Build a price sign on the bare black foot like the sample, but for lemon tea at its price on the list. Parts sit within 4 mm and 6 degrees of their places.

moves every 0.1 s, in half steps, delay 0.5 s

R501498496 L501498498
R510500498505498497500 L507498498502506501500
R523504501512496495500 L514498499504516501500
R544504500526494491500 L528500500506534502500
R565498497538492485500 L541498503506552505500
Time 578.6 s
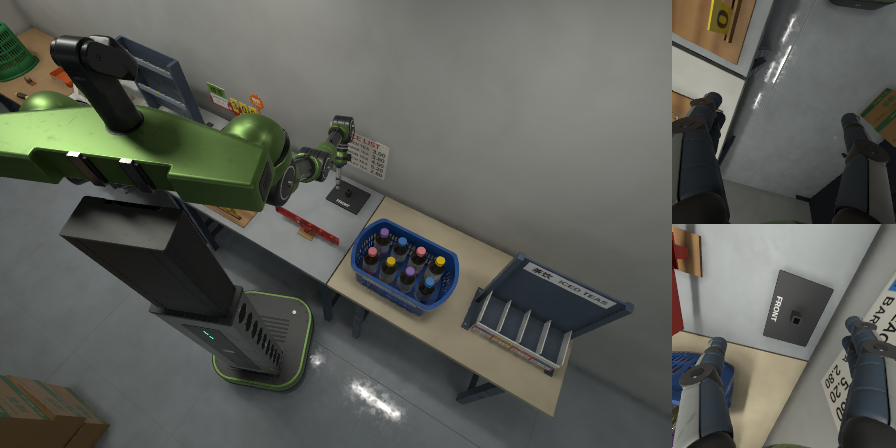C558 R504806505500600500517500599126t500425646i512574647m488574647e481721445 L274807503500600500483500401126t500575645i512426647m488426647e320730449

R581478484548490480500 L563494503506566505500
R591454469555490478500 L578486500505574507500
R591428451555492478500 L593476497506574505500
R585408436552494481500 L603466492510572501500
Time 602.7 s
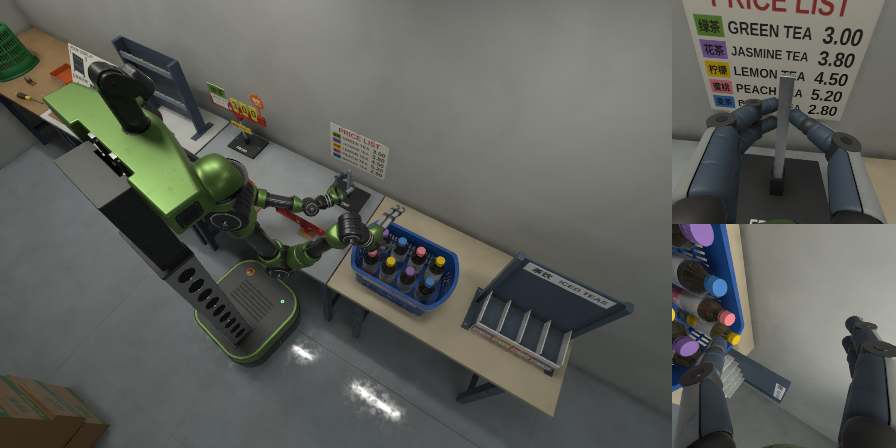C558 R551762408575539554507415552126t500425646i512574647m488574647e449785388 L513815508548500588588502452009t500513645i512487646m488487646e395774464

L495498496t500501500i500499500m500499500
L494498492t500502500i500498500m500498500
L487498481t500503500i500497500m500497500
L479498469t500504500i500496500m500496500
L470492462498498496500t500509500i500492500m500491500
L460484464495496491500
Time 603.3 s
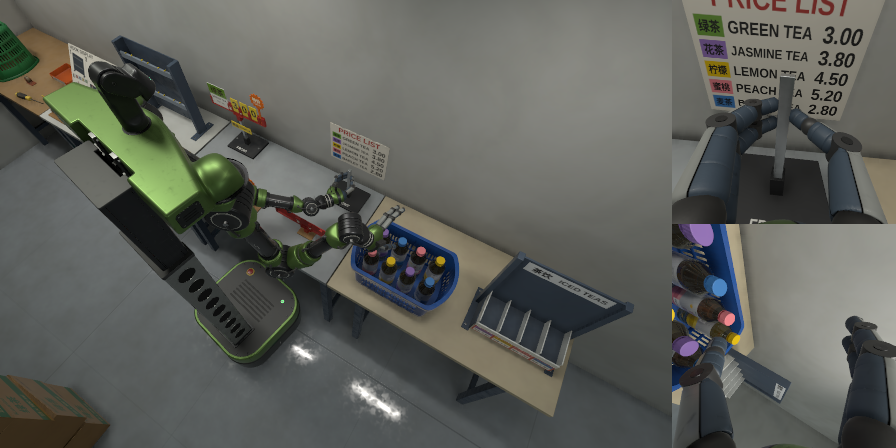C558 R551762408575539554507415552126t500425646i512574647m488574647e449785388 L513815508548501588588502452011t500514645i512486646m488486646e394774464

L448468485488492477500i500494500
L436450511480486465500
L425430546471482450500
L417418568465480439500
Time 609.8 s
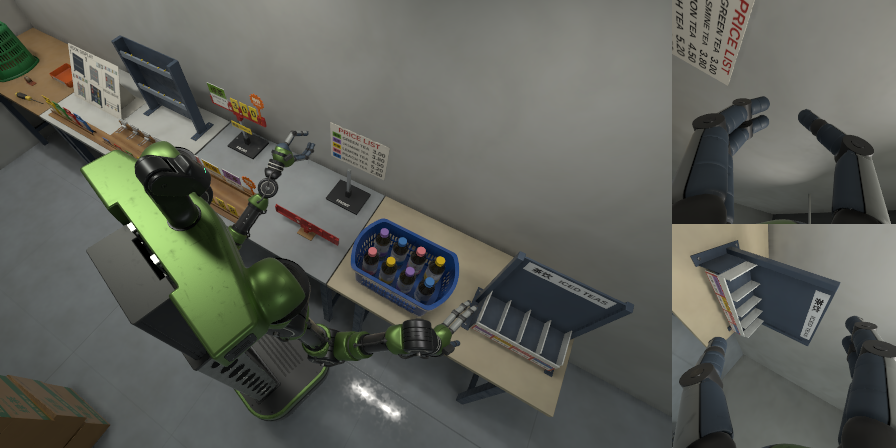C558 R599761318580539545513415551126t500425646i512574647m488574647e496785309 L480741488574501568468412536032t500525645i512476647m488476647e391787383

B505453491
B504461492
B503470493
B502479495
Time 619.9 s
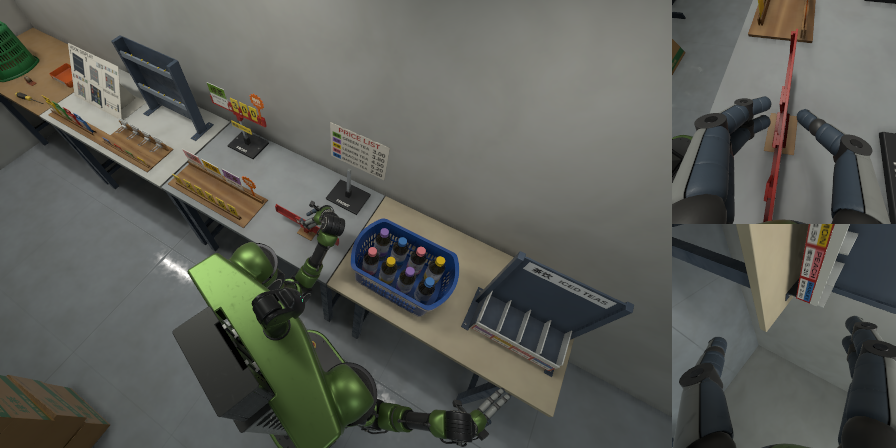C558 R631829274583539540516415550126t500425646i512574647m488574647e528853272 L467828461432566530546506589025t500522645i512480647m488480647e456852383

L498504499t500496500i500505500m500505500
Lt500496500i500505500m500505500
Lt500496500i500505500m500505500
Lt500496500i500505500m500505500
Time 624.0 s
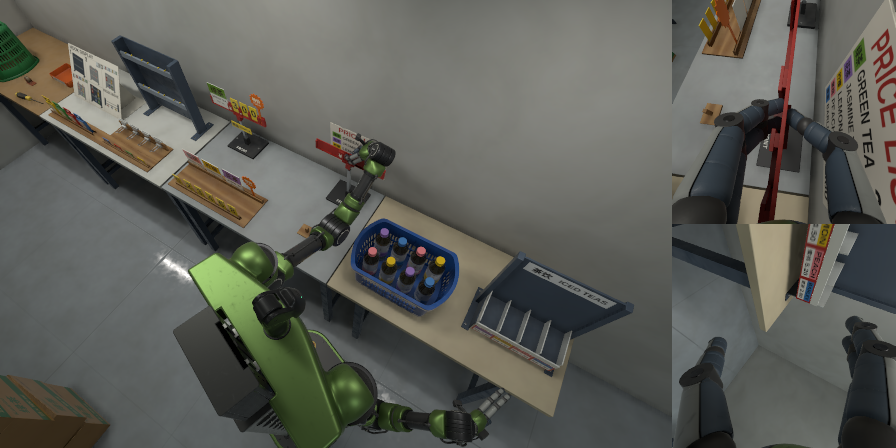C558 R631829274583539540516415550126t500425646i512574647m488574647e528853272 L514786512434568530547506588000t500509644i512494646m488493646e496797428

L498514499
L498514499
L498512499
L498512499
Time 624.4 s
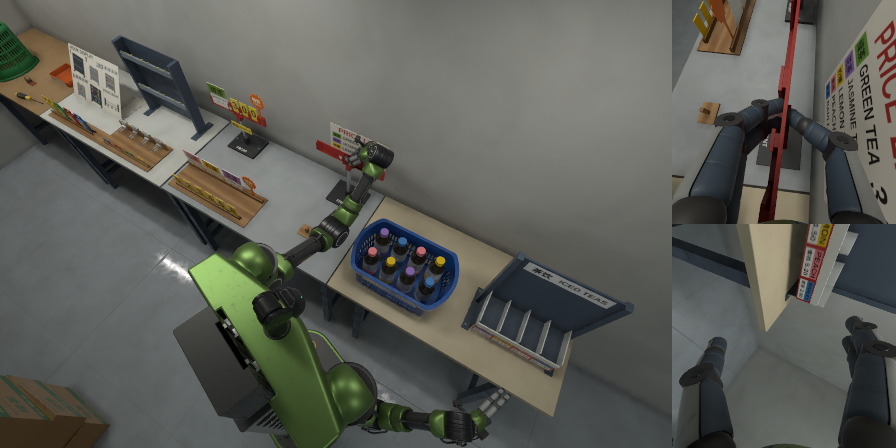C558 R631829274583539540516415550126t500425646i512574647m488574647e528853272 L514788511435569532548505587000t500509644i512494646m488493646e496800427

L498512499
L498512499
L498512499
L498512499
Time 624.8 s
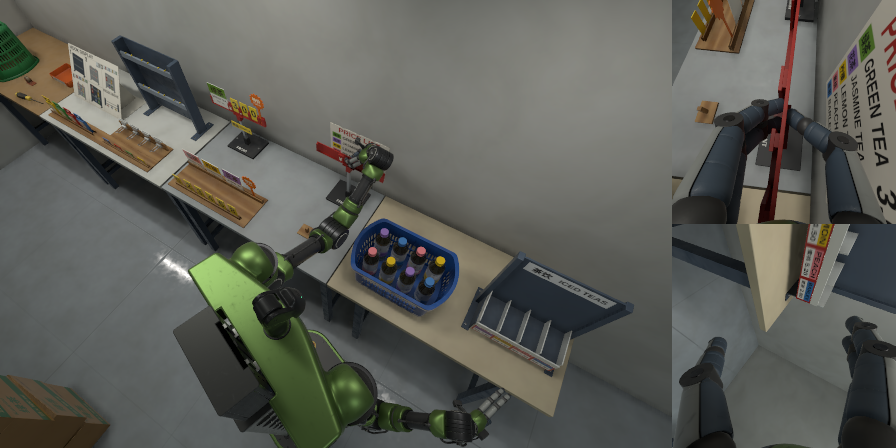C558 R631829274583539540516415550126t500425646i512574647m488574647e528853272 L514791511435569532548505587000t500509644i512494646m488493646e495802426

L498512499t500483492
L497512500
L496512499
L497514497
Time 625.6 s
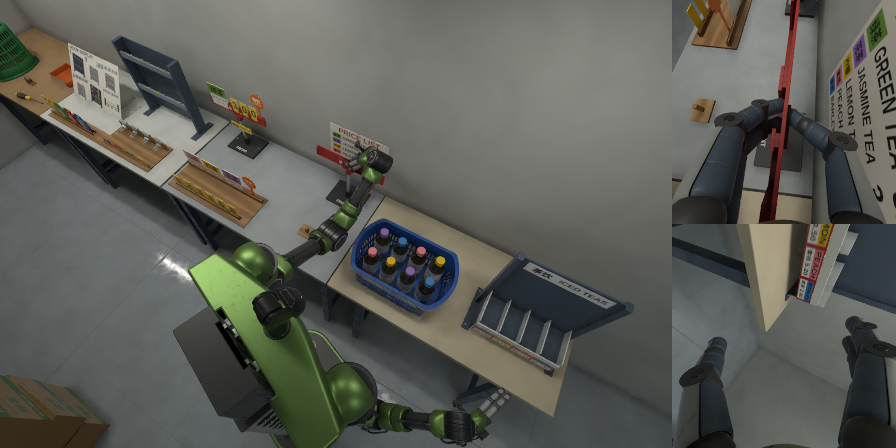C558 R631829274583539540516415550126t500425646i512574647m488574647e528853272 L514795511435569532548505587000t500509644i512494646m488494646e494804425

hold
hold
hold
L497498500t500484492i500514494m500513494
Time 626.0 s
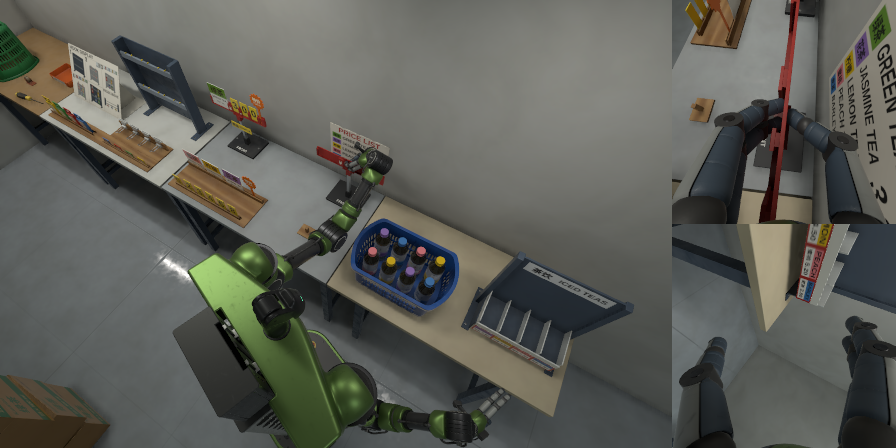C558 R631829273583539540516415550126t500425646i512574647m488574647e527853272 L514796511435569532548505587000t500509644i512494646m488494646e494805425

Lt500493497i500506498m500506498
L497496500t500501500i500499500m500499500
L498492499t500502500i500498500m500498500
L498476499t500503500i500497500m500497500
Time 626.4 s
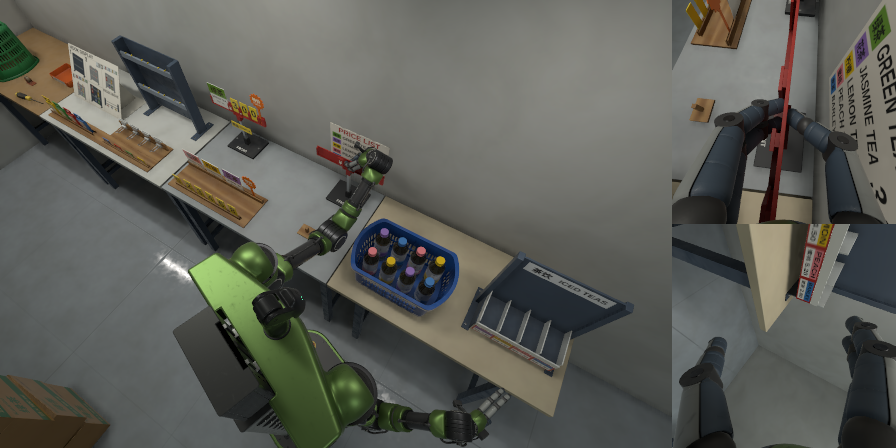C558 R631829274583539540516415550126t500425646i512574647m488574647e528853272 L514796511435569532548505587000t500509644i512494646m488494646e494805425

L497458497t500503500i500497500m500496500
L493436499t500510500i500489500m500489500
L484422497t500517501i500482500m500482500
L460420498503500497500t500514501
L431428495
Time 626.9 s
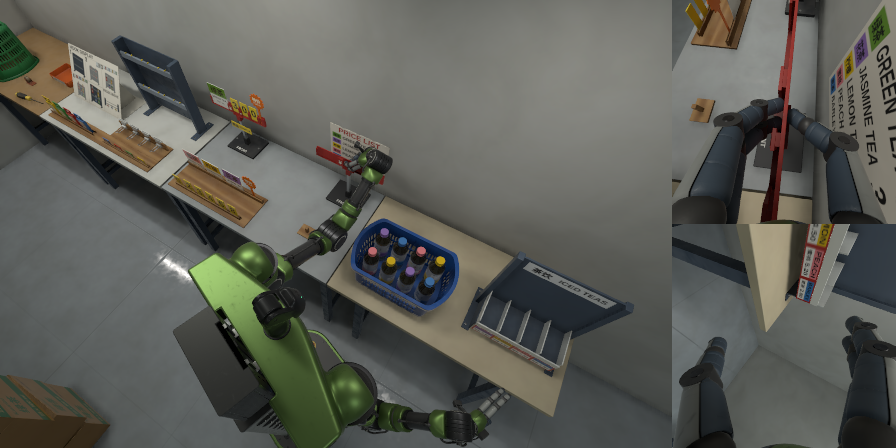C558 R631829274583539540516415550126t500425646i512574647m488574647e528853272 L514795511435569532548505587003t500511645i512492646m488492646e494804425

L399446493504498495500i500495500
L379464492504498495500
L364482491505498494500t500501500
L360494490505498497500
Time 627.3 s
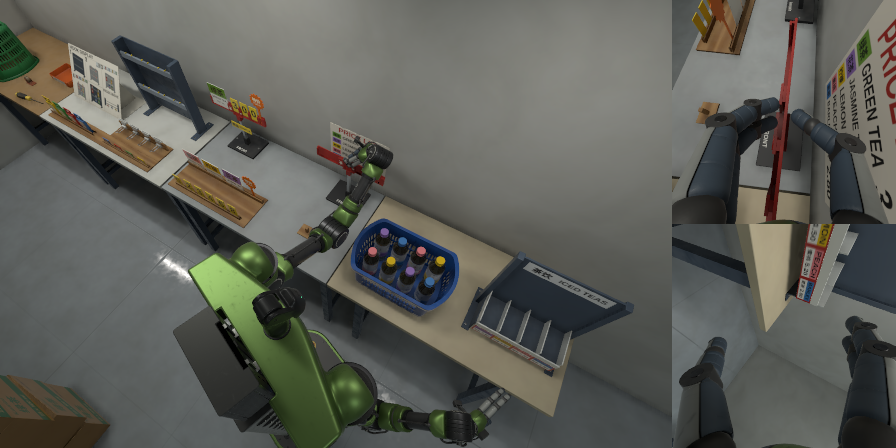C558 R631829274583539540516415550126t500425646i512574647m488574647e528853272 L513785511435569532549505587026t500523645i512480646m488480646e495798428

L360504490505498497500
L361512488505498497500
L363522487505498497500
L363528487505498497500
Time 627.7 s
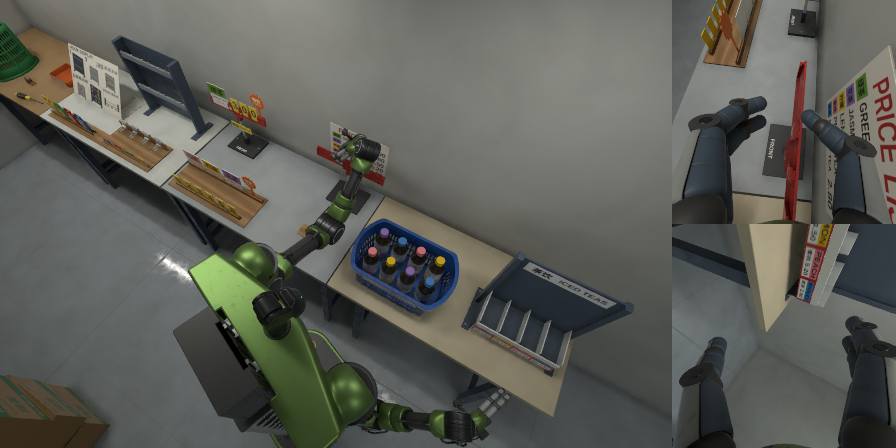C558 R631829274583539540516415550126t500425646i512574647m488574647e528853272 L497776510437570533548502588038t500528646i512473646m488473646e488802432

L364534485505498497500
L367538485505498497500
L368542483505500497500
L369544482505500497500
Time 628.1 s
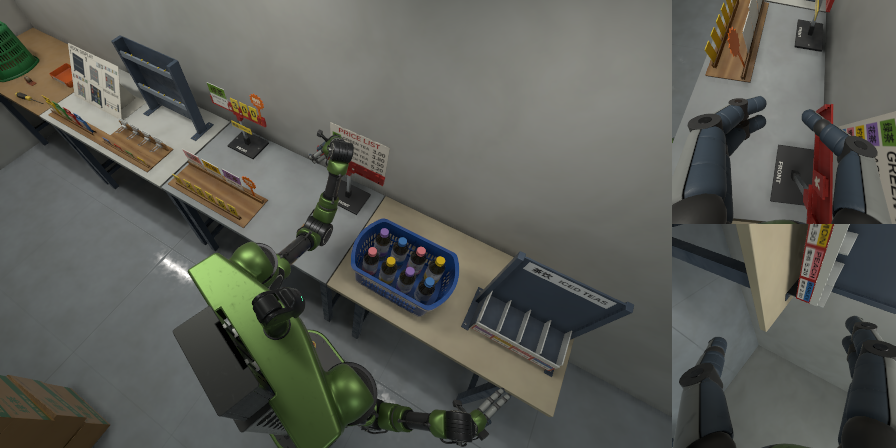C558 R631829274583539540516415550126t500425646i512574647m488574647e528853272 L473777509439571535548497588039t500529646i512473646m488473646e475812433

L369544482508500496500
L368544481
L369542479508500496500
L369540479508500496500
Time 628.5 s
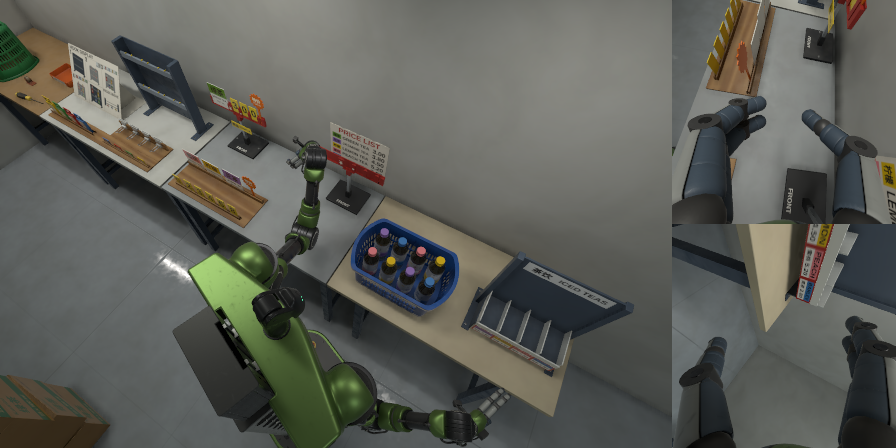C558 R631829274583539540516415550126t500425646i512574647m488574647e528853272 L451783507440571537547493588039t500529646i512473646m488473646e460821432

L367540478508500496500
L367540478508500496500
L367538478508500496500
L369538476510500498500
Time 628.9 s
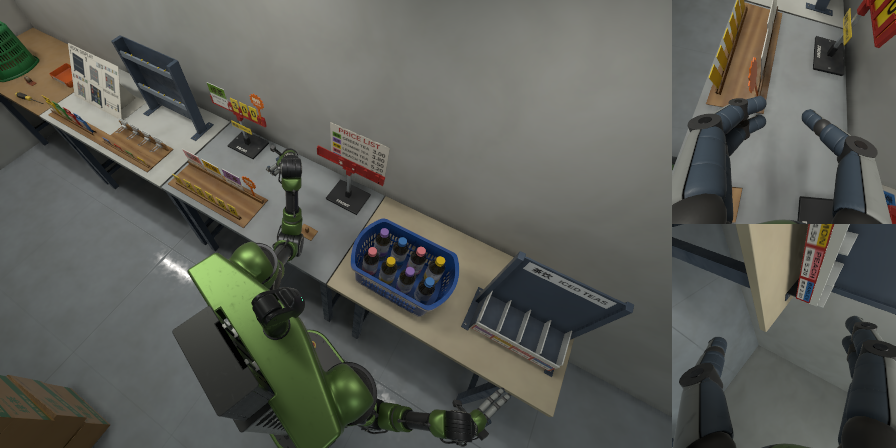C558 R631829274583539540516415550126t500425646i512574647m488574647e528853272 L428791504442571540547489588039t500529646i512473646m488473646e445830426

L369538476510500498500
L369538476510498498500
L369540476510498498500
L369540476510498498500
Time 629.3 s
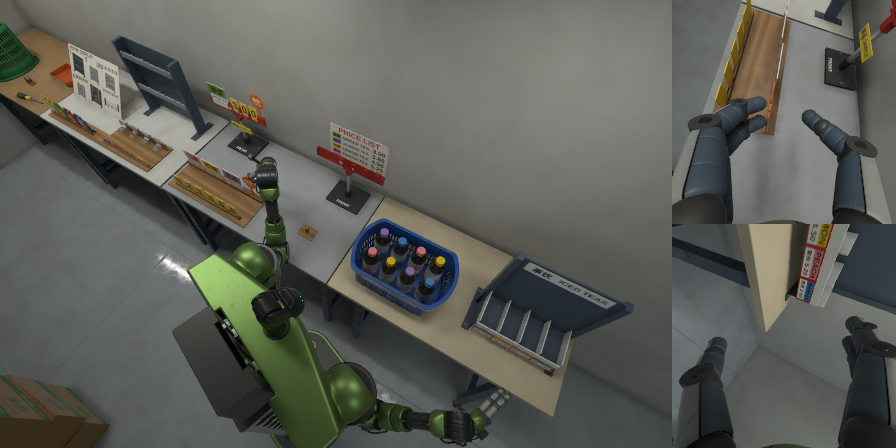C558 R631829274583539540516415550126t500425646i512574647m488574647e528853272 L406798501444570544547484587039t500529646i512473646m488473646e431837418

L369540476510498498500
L370540477508498496500
L380536478507498498500
L393532481506498499500
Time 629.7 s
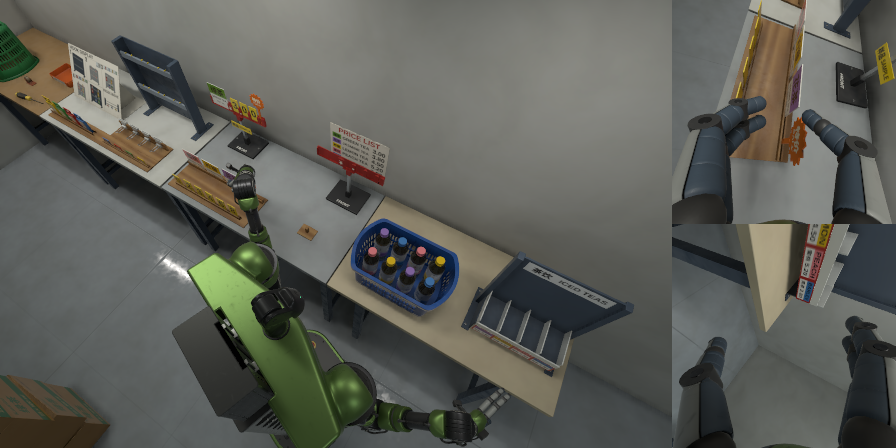C558 R631829274583539540516415550126t500425646i512574647m488574647e528853272 L384804498445569547546478586039t500529646i512473646m488473646e421841409

L412526484506498499500
L428522487
L447516489
L461510491
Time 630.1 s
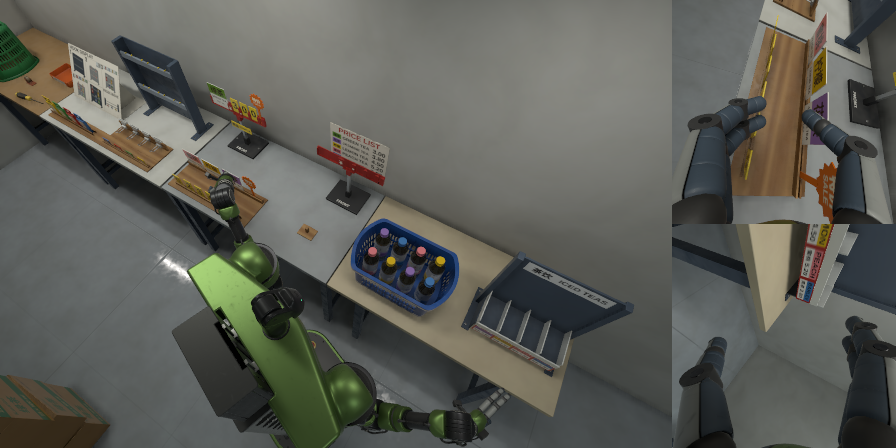C558 R631829274583539540516415550126t500425646i512574647m488574647e528853272 L365810495445567550545474585039t500529646i512473646m488473646e415843403

L478506495
hold
hold
hold
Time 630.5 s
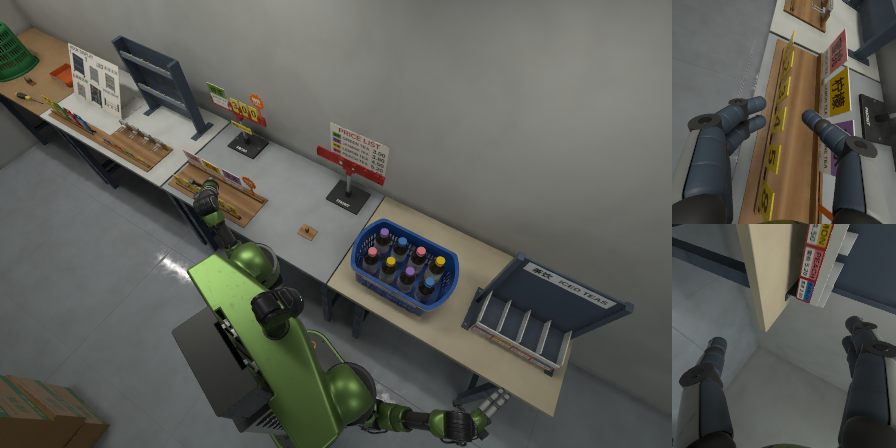C558 R631829274583539540516415550126t500425646i512574647m488574647e528853272 L347816492445566551544471585039t500529646i512473646m488473646e409843399

hold
hold
L501496498
L503496497
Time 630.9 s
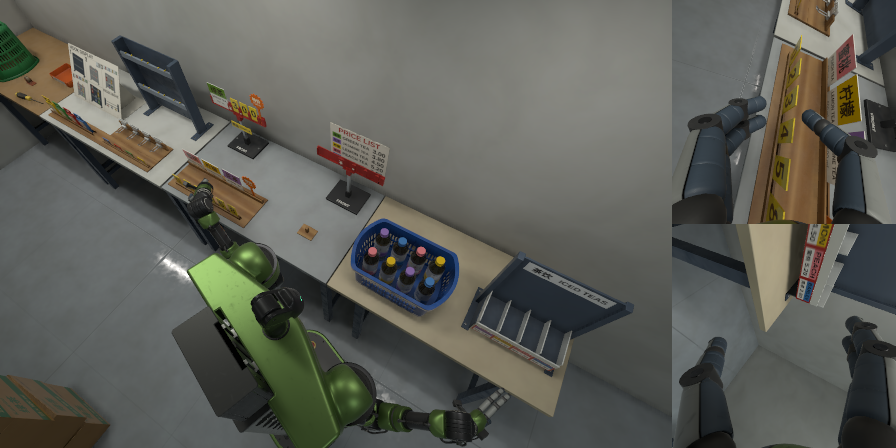C558 R631829274583539540516415550126t500425646i512574647m488574647e528853272 L343817491445566551544471585039t500529646i512473646m488473646e408843399

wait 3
L503508505493500505500t500496500i500504500m500504500
L510518513485500508500t500495500
L518532525474500515500t500495500i500505500m500505500
L521540534469500518500t500495500i500505500m500505500
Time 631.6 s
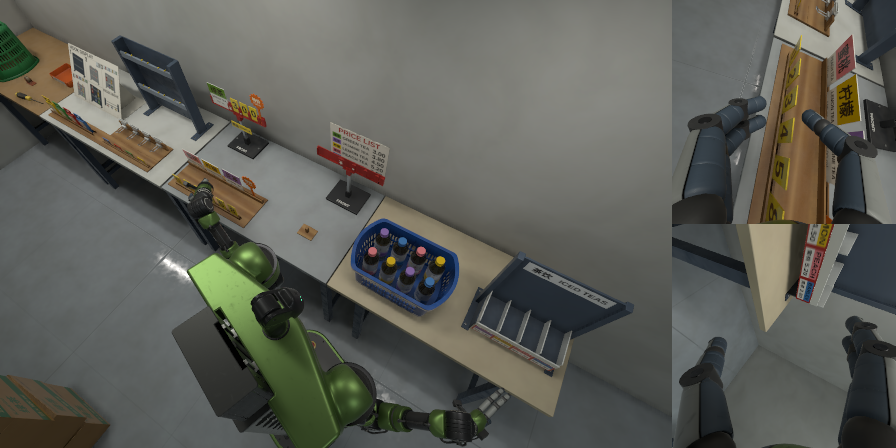C558 R631829274583539540516415550126t500425646i512574647m488574647e528853272 L344817491445566551544471585039t500529646i512473646m488473646e408843399

L525546539465500523500t500495500i500504500m500505500
L525550539465500523500t500495500i500504500m500504500
L521560531472502518500t500495500i500504500m500504500
L513568519483502511500t500495500i500504500m500504500
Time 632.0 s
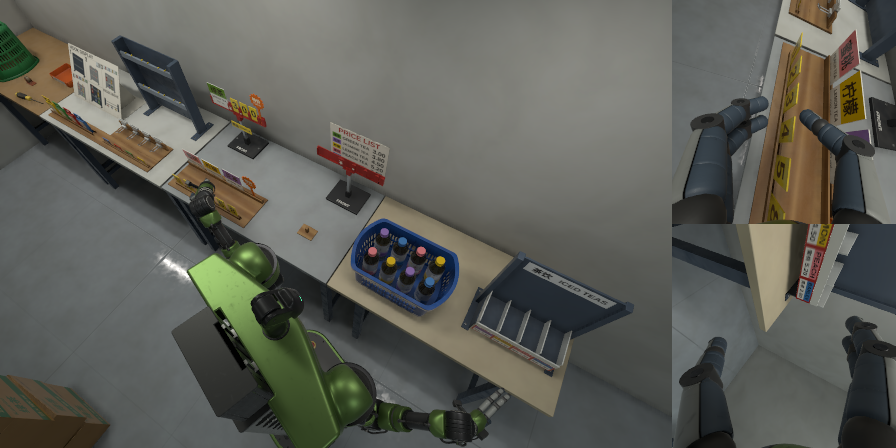C558 R631829274583539540516415550126t500425646i512574647m488574647e528853272 L345820493442567547545479587032t500525646i512476646m488476646e409843400

L506564508t500495500i500504500m500504500
L502550501t500495500i500504500m500505500
L501528498500500500500t500495500i500504500m500504500
Lt500495500i500504500m500505500
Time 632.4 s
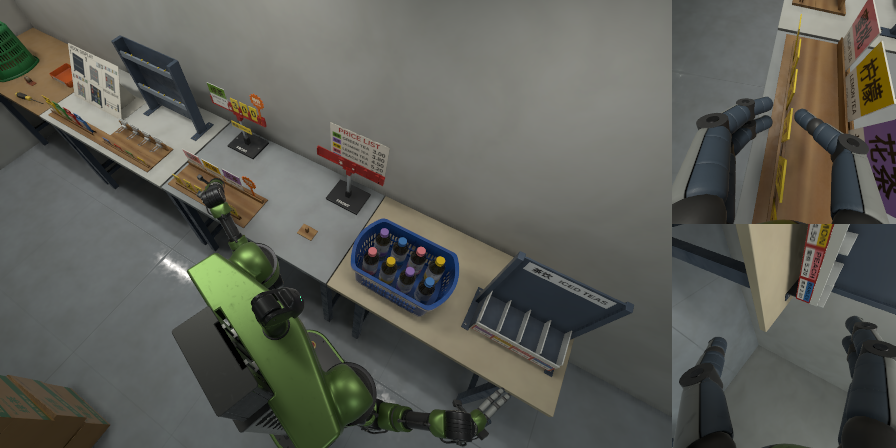C558 R631829274583539540516415550126t500425646i512574647m488574647e528853272 L349828499434567533547502588021t500519646i512481646m488481646e413841405

Lt500495500i500505500m500505500
Lt500495500i500505500m500505500
Lt500495500i500505500m500505500
Li500505500m500505500
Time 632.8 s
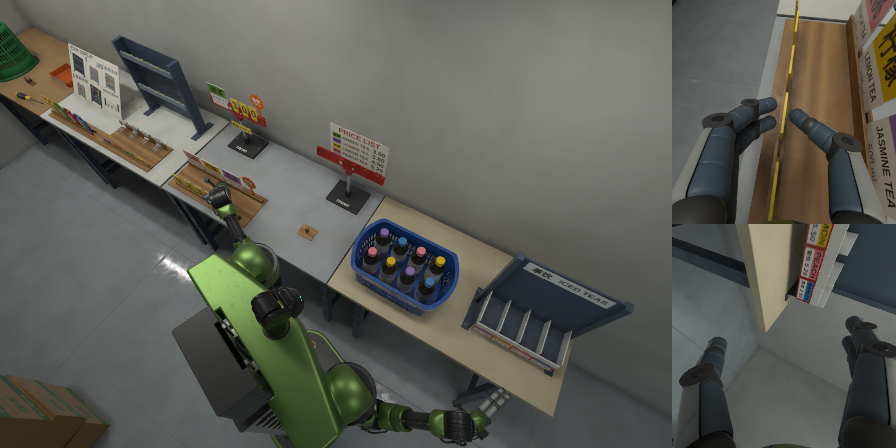C558 R631829274583539540516415550126t500425646i512574647m488574647e528853272 L350838501432567531547506588011t500513646i512485646m488486646e415843403

Lt500500499i500502500m500500499
Lt500493497i500504498m500505498
L498488499t500487494i500508496m500509496
L498468499t500483491i500511494m500513494
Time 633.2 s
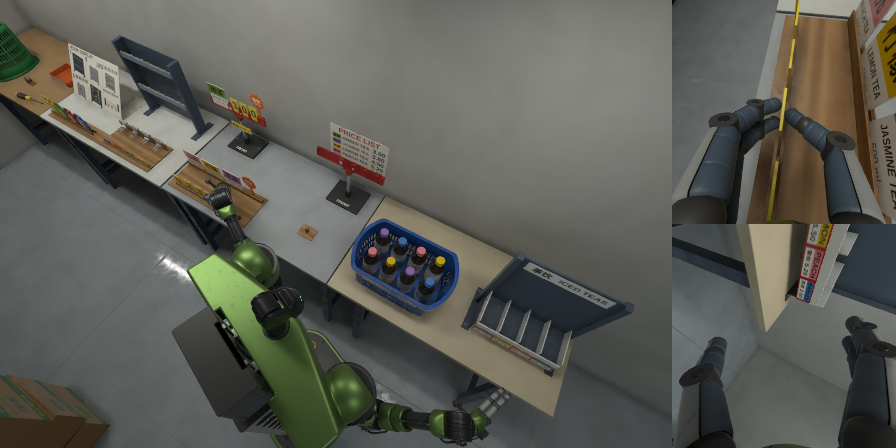C558 R631829274583539540516415550126t500425646i512574647m488574647e528853272 L350838500432567531547506588001t500508646i512490647m488490647e416844403

L503440503502500501500
L512414510505498504500t500485492i500512495
L530398523508498506500
L552394538509498508500
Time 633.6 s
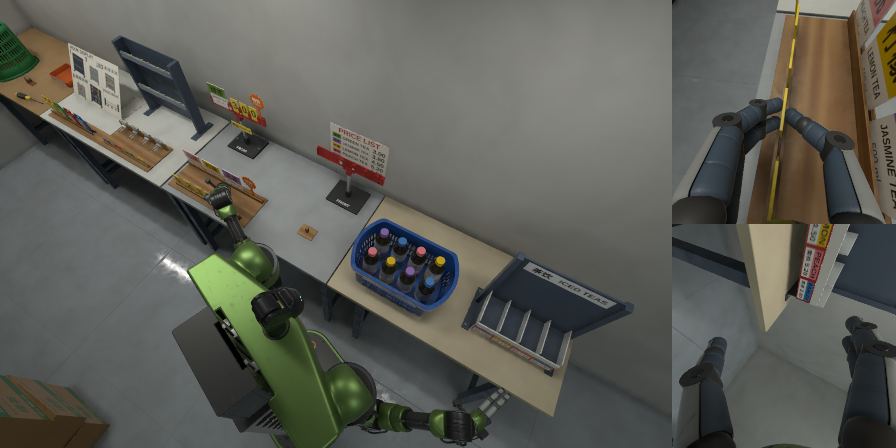C558 R631829274583539540516415550126t500425646i512574647m488574647e528853272 L350838500432567531547506588000t500507645i512491647m488491647e416844403

L571400549512500507500
L586408553512500507500
L597420552511498509500
L606426547509498508500
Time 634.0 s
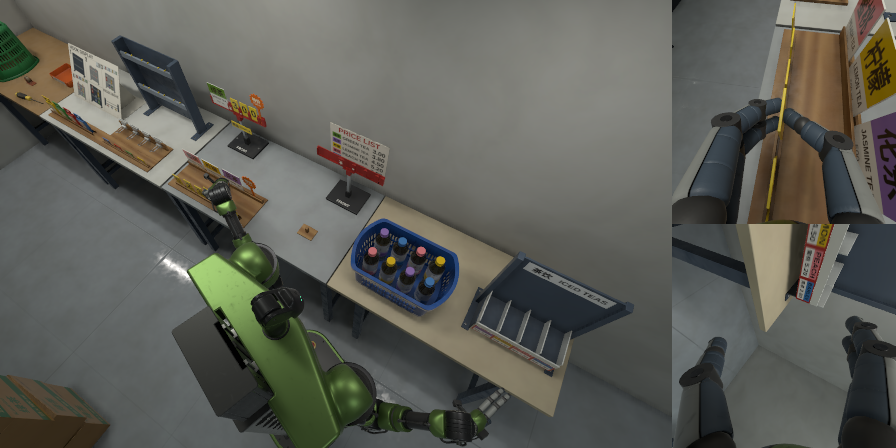C558 R631829274583539540516415550126t500425646i512574647m488574647e528853272 L352826502431565532546505588000t500506645i512491646m488491646e414841408

L614434541508500506500
L621440530506500505500
L625446521
L629450511500500503500
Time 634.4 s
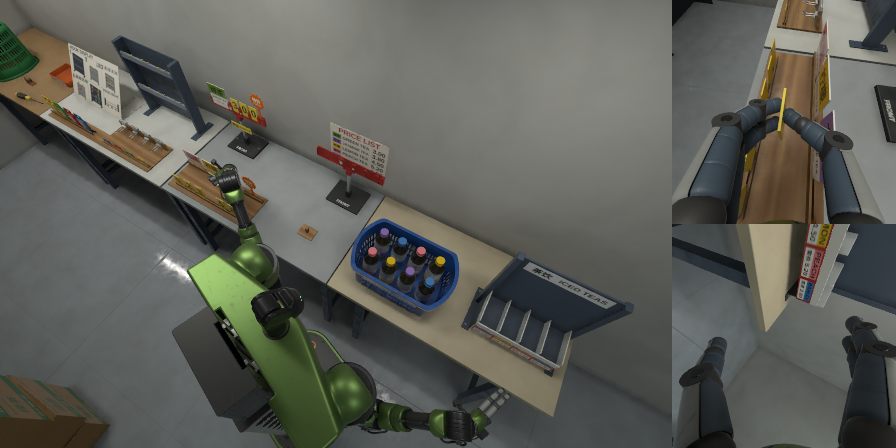C558 R631829274583539540516415550126t500425646i512574647m488574647e528853272 L365810511428559536546502589000t500506645i512491646m488491646e418836417

L631454505
L632458498499500502500
L633460494499498502500
L632460488
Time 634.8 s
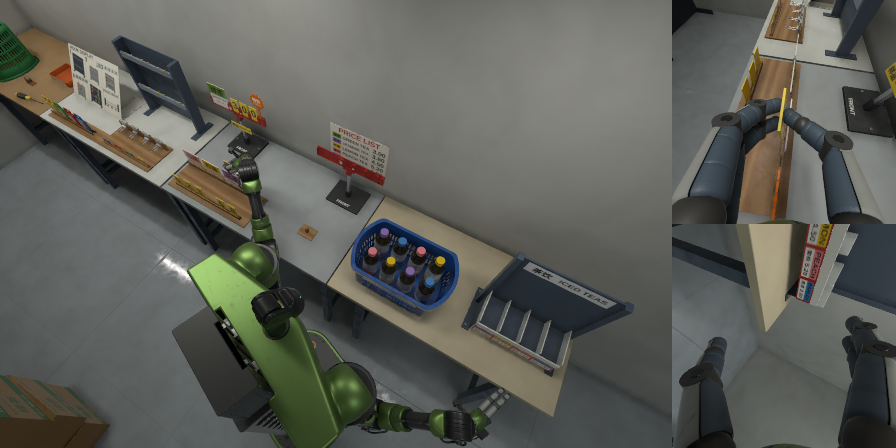C558 R631829274583539540516415550126t500425646i512574647m488574647e528853272 L385800518426556538545500589000t500506645i512491646m488491646e428833424

L631458487496498502500
L631458484
L631456484497500503500
L632456483
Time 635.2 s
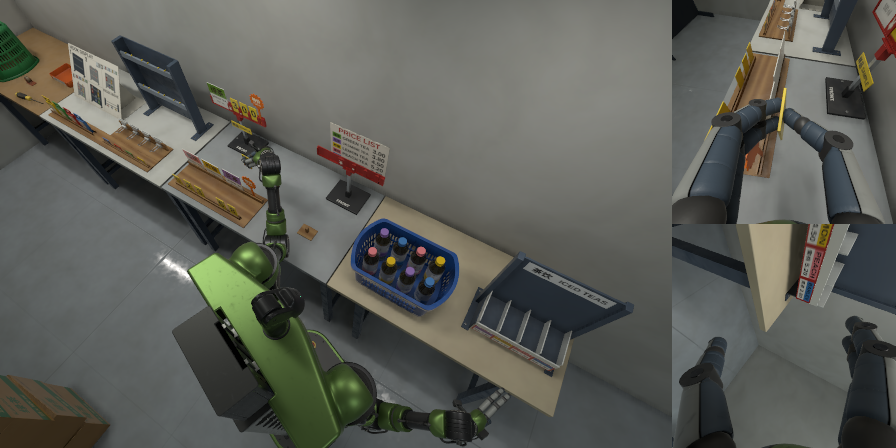C558 R631829274583539540516415550126t500425646i512574647m488574647e528853272 L407793518425555537545501589000t500506645i512491646m488491646e440829428

L630454481497500503500
L629452483
L629452483497498503500t500486493i500513494m500513494
L629452483500500503500
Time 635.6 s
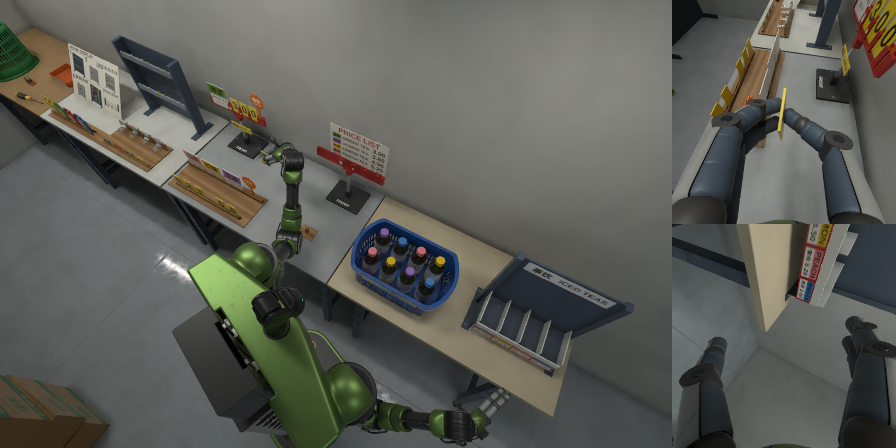C558 R631829274583539540516415550126t500425646i512574647m488574647e528853272 L430786516424555536545503589000t500506645i512491646m488491646e453825431

L630454481502500504500
L630458481
L632462483500500503500
L632468485500502503500
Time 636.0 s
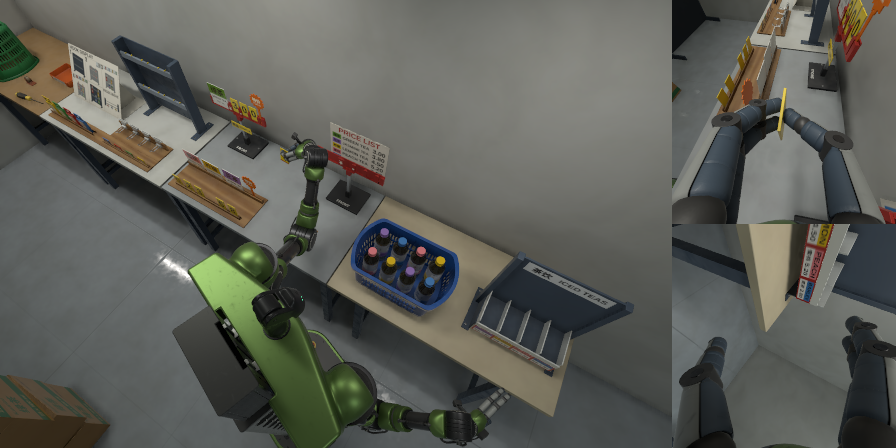C558 R631829274583539540516415550126t500425646i512574647m488574647e528853272 L452778513423554535544505590000t500506645i512491646m488491646e468818432

L634478487
L632488488502502501500
L627496489502502501500
L617504491503504500500
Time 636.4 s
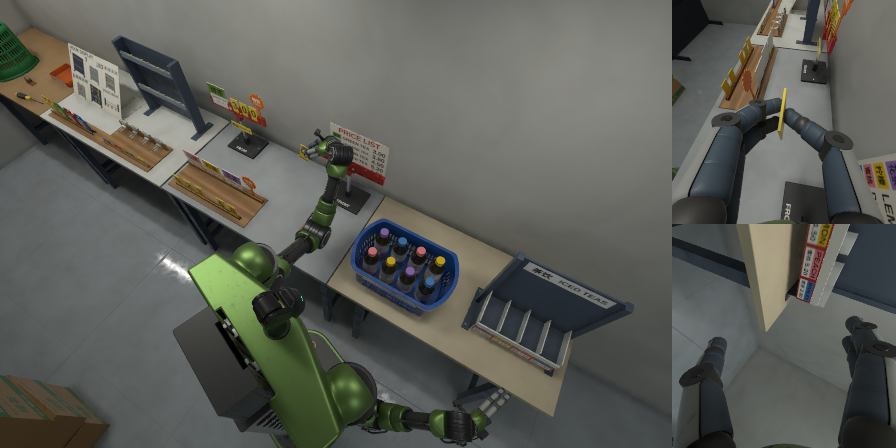C558 R631829274583539540516415550126t500425646i512574647m488574647e528853272 L475771511422552535544506590000t500506645i512491646m488491646e482809431

L602508494
L585512495
L564510496
L544508498
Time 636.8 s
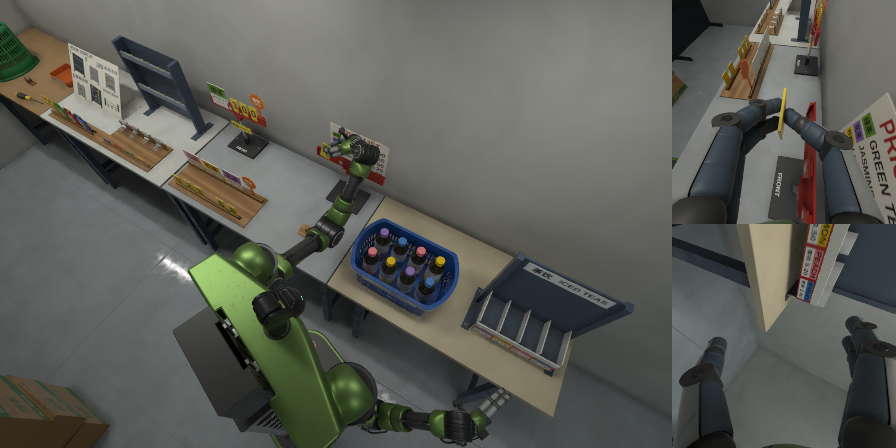C558 R631829274583539540516415550126t500425646i512574647m488574647e528853272 L497769509422551536545506589000t500506645i512491646m488491646e494801428

L527504499
hold
hold
hold
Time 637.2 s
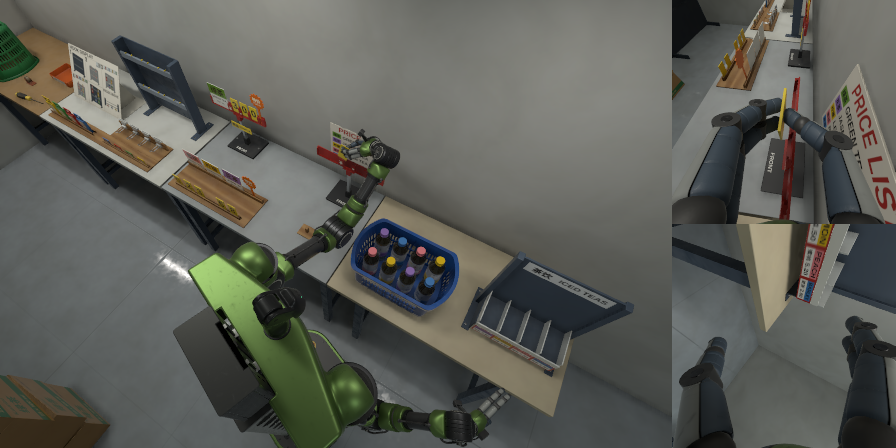C558 R631829274583539540516415550126t500425646i512574647m488574647e528853272 L513770508422551537546505589000t500506645i512491646m488491646e501796424

hold
hold
hold
L494500501t500487494
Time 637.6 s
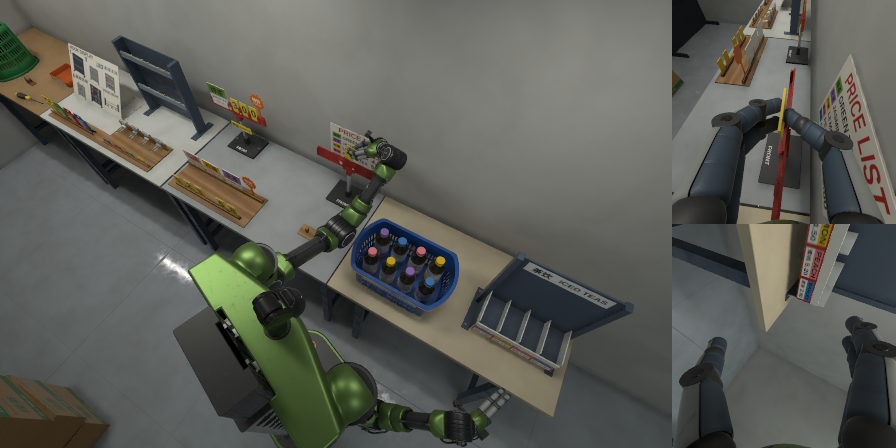C558 R631829273583539540516415550126t500425646i512574647m488574647e528853272 L517771508422551538546505589000t500506645i512491646m488491646e502794424

hold
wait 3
L497500500498500499500
L494502501497500497500
L493506502
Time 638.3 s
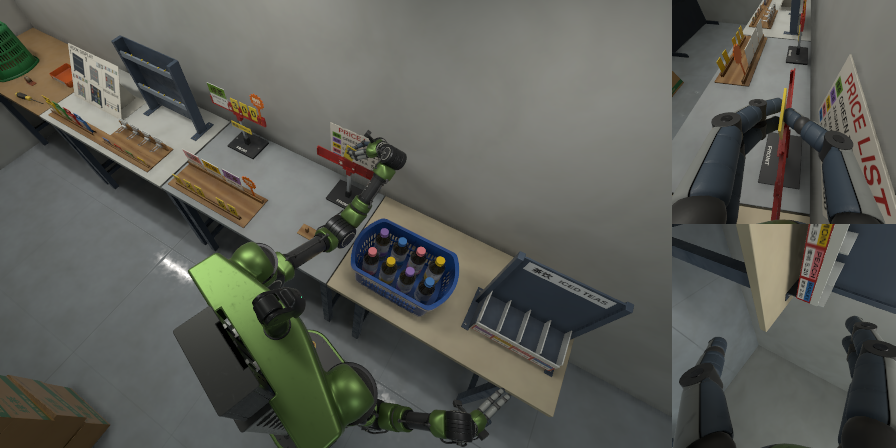C558 R631829274583539540516415550126t500425646i512574647m488574647e528853272 L517771508422551537546505589000t500506645i512491646m488492646e502794424

L494508501498498499500
L497508503
L502506507
L505502509
L505504507
L500506503
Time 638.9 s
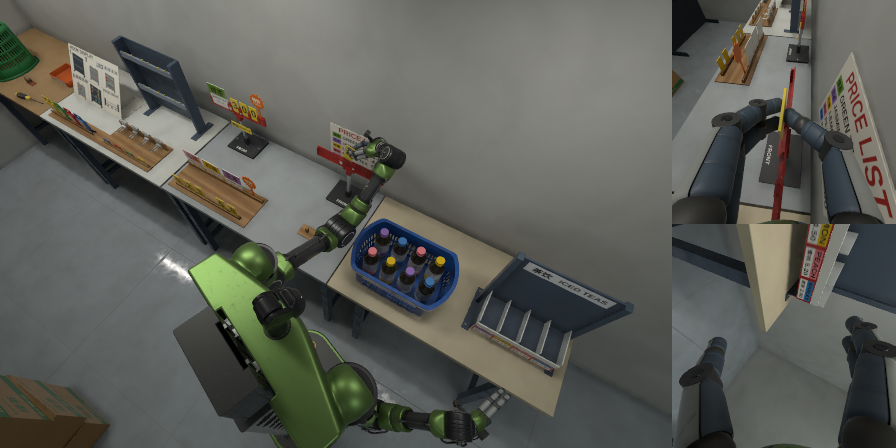C558 R631829274583539540516415550126t500425646i512574647m488574647e528853272 L516772508423552537546506589000t500506645i512491646m488492646e502794424

L501510498
L504510495
L504510495498502499500
L500510497497502497500
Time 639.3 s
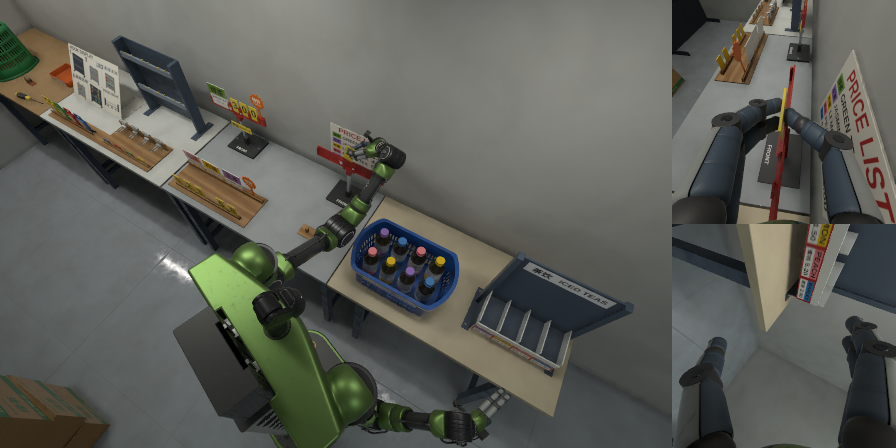C558 R631829274583539540516415550126t500425646i512574647m488574647e528853272 L517773509422552536545506589000t500506645i512491646m488492646e502793425

L493510499495500493500
L487510503495500491500
L486508504493500486500
L486508504493500486500
